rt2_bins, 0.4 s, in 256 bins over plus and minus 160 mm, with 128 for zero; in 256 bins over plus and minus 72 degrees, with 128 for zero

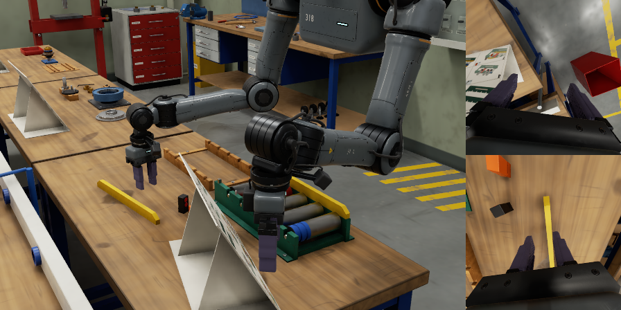R 466 -357 108, -2 1 -100, 95 30 -1, 37. L 482 392 278, 0 0 -100, 57 82 0, 94. Base. Camera 924 1123 789, -42 -83 -36, -89 46 -1

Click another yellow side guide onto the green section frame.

0 134 125 115 128 128 123 156 128 128 128 128 128 128 0 128 128 128
